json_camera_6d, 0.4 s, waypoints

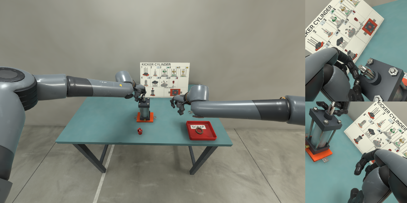R 145 51 658, -1 74 67, -33 -63 70, 16, tips 17 24 107, 26 69 109, 6 44 75, -13 40 66. L -81 -21 735, -1 74 67, -47 59 -66, 5, tips 17 -27 108, 25 -54 110, 6 -43 75, -13 -40 67. Base. Head 0 42. Camera 639, 0 -74 -67
{"right": {"position": [0.145, 0.051, 0.658], "rotation": [-0.945, 0.213, -0.247, -0.326, -0.633, 0.703], "gripper": 0.016, "thumb": [0.017, 0.024, 0.107], "index": [0.026, 0.069, 0.109], "middle": [0.006, 0.044, 0.075], "ring": [-0.013, 0.040, 0.066]}, "left": {"position": [-0.081, -0.021, 0.735], "rotation": [0.883, 0.319, -0.345, -0.469, 0.591, -0.656], "gripper": 0.005, "thumb": [0.017, -0.027, 0.108], "index": [0.025, -0.054, 0.110], "middle": [0.006, -0.043, 0.075], "ring": [-0.013, -0.040, 0.067]}, "base": [0.000, 0.000, 0.000], "head": [0.001, 0.733]}

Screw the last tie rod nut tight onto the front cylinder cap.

{"right": {"position": [0.145, 0.051, 0.658], "rotation": [-0.945, 0.213, -0.247, -0.326, -0.633, 0.702], "gripper": 0.016, "thumb": [0.017, 0.023, 0.107], "index": [0.026, 0.069, 0.109], "middle": [0.006, 0.044, 0.075], "ring": [-0.013, 0.041, 0.066]}, "left": {"position": [-0.082, -0.020, 0.735], "rotation": [0.883, 0.319, -0.344, -0.469, 0.590, -0.657], "gripper": 0.000, "thumb": [0.018, -0.041, 0.103], "index": [0.024, -0.043, 0.101], "middle": [0.006, -0.043, 0.071], "ring": [-0.013, -0.040, 0.063]}, "base": [0.000, 0.000, 0.000], "head": [0.002, 0.733]}
